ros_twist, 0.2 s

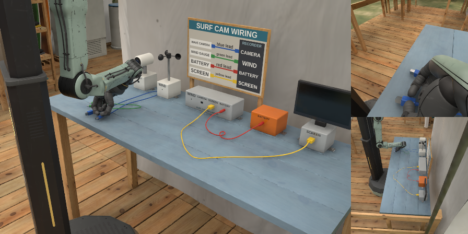R 183 190 813, -40 -33 -86, -39 91 -16, 1, tips 22 41 129, 24 70 131, 8 53 89, -13 49 79. Base. Camera -219 -1259 1491, 43 80 -42, 88 -48 0

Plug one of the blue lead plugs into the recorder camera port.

twist: {linear: {x: -0.001, y: -0.007, z: 0.006}, angular: {x: 0.62, y: 0.29, z: 0.00}}
gripper: {position: 0.000}
thumb: {thumb_x: 0.005, thumb_y: 0.036, thumb_z: -0.019}
index: {index_x: 0.005, index_y: -0.025, index_z: -0.014}
middle: {middle_x: 0.000, middle_y: 0.001, middle_z: -0.014}
ring: {ring_x: 0.000, ring_y: 0.000, ring_z: -0.015}
cmd_vel: {linear: {x: 0.000, y: 0.000}, angular: {z: 0.00}}
